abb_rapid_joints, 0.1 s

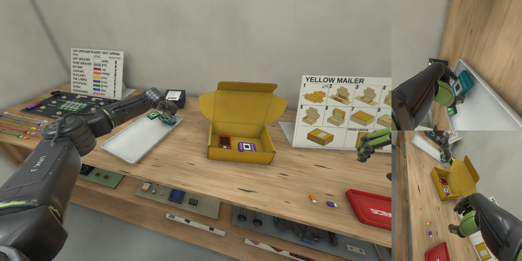R joints 90 83 -61 118 107 -68 -14, 412 -293 220, 20 3 -98, 64 75 16, 37, tips 16 21 125, 20 72 125, 4 72 125, -12 73 122, -27 75 109. L joints 81 41 -84 61 58 -50 -4, 698 356 26, 18 43 -88, -91 42 2, 25, tips 15 -19 124, 15 -74 125, 6 -44 65, -10 -41 57, -21 -40 52. Torso joints 302. Base. Head 16 39. Camera 105 24 482, 74 22 -63, 28 -96 0
T_ROB_R: MoveAbsJ [89.8,83.4,-61.4,117.7,107.1,-68.4,-14.0], vmax, fine, tool0;
T_ROB_R: g_MoveTo 36.7;
T_ROB_R: Set_thumb [15.6,20.7,124.8];
T_ROB_R: Set_index [20.5,72.3,125.4];
T_ROB_R: Set_middle [3.8,72.5,125.0];
T_ROB_R: Set_ring [-12.5,73.0,121.6];
T_ROB_R: Set_little [-27.3,74.8,109.0];
T_ROB_L: MoveAbsJ [81.4,40.5,-83.7,61.0,58.5,-49.7,-4.3], vmax, fine, tool0;
T_ROB_L: g_MoveTo 24.5;
T_ROB_L: Set_thumb [15.3,-19.4,124.2];
T_ROB_L: Set_index [15.5,-74.3,125.2];
T_ROB_L: Set_middle [6.4,-43.6,64.9];
T_ROB_L: Set_ring [-9.6,-40.8,57.4];
T_ROB_L: Set_little [-21.4,-40.4,52.4];
Set_torso [302.2];
Set_base [0.0,0.0,0.0];
Set_head [16.5,38.9];

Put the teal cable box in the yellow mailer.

T_ROB_R: MoveAbsJ [89.8,83.4,-61.3,117.7,107.1,-68.4,-14.0], vmax, fine, tool0;
T_ROB_R: Set_middle [4.1,71.7,124.7];
T_ROB_R: Set_ring [-12.5,73.2,121.6];
T_ROB_L: MoveAbsJ [84.3,42.4,-82.4,64.5,59.4,-54.1,-4.8], vmax, fine, tool0;
T_ROB_L: g_MoveTo 9.4;
T_ROB_L: Set_thumb [16.3,-39.1,119.8];
T_ROB_L: Set_index [17.8,-53.5,120.1];
T_ROB_L: Set_middle [6.4,-44.6,62.9];
T_ROB_L: Set_ring [-10.6,-41.8,56.4];
T_ROB_L: Set_little [-21.1,-40.6,52.2];
